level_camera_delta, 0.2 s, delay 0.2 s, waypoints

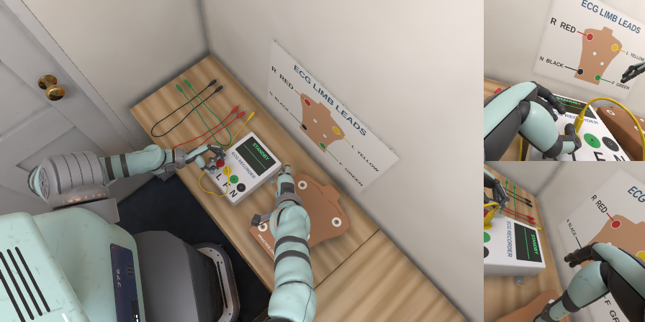R 81 904 248, 2 99 17, 10 -17 98, 81, tips 13 -10 103, 18 89 104, 3 90 105. L -96 973 341, 80 36 -47, -55 14 -83, 10, tips 15 -23 91, 14 -55 92, 6 -37 62. Base. Camera 1056, -3 94 34, 100 3 0

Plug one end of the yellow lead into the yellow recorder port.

R501500500 L496493503542525479499t500501500i500500500m500500501 B500500500
